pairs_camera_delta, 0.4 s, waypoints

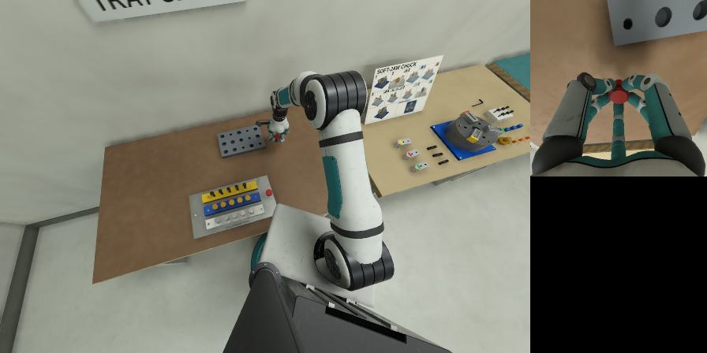R 64 -215 957, 0 41 91, 73 -63 28, 25, tips 0 -21 146, 20 -6 145, 12 17 146, -12 16 146, -19 -7 145. Base. Head 18 66. Camera 875, 0 -41 -91

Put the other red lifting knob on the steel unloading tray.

position x=-31 y=+16 z=-39 rotation rx=+0.0 ry=-6.9 rz=-15.5 grip=-15 thumb thumb_x=+0 thumb_y=+20 thumb_z=-12 index index_x=-25 index_y=+8 index_z=-16 middle middle_x=-16 middle_y=-22 middle_z=-18 ring ring_x=+17 ring_y=-23 ring_z=-18 little little_x=+24 little_y=+8 little_z=-16 | base forward=+0 left=+0 turn_left=+0.0
